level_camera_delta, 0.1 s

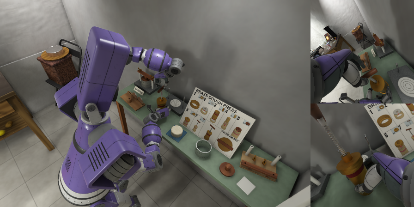R 33 955 900, -13 53 83, 99 0 16, 54, tips 15 12 124, 24 81 125, 7 81 125, -10 43 56. L 30 747 906, 0 100 0, 81 0 -59, 32, tips 15 -23 124, 24 -70 125, 6 -70 125, -10 -40 66. Base. Camera 1854, -1 71 70, 100 1 0

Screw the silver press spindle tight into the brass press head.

R500499500500500500485t503539489i498481497m499481496r500499501 L500512500500495500499t500500501i500500500m500500500r500500500 B500500500
